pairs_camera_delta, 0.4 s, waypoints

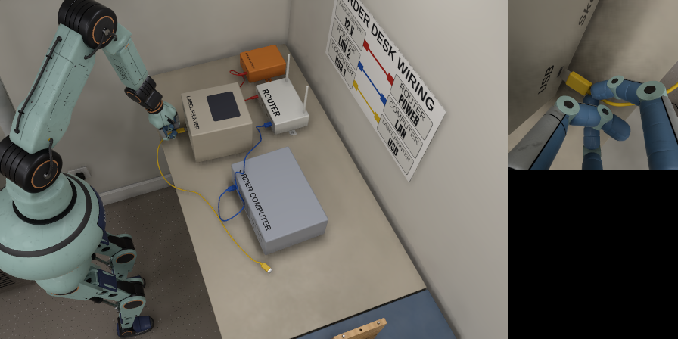R -275 -132 1635, 28 46 84, -93 36 11, 13, tips 0 28 103, 8 2 135, -8 2 135. Base. Camera 1308, 1 -56 -83

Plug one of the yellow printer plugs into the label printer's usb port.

position x=+0 y=+0 z=-4 grip=-13 thumb thumb_x=+0 thumb_y=+0 thumb_z=+0 index index_x=-10 index_y=-1 index_z=-7 middle middle_x=+10 middle_y=-2 middle_z=-7 | base forward=+0 left=+0 turn_left=+0.0
